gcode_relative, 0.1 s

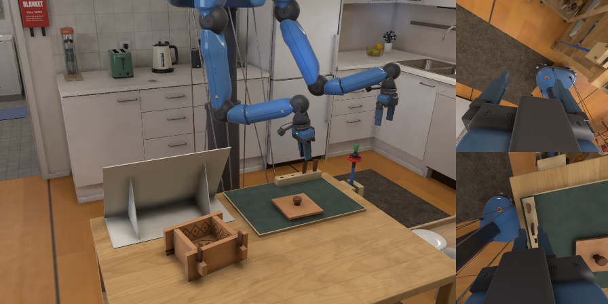R 400 -45 122, 8 20 -98, 94 -33 1, 24. L 480 413 189, 0 0 -100, 0 -100 0, 94. Base. Camera 1350 -1345 809, -68 62 -39, 67 74 1

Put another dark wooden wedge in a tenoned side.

T1 G91 G1 X-0.4 Y-0.3 Z-3.8
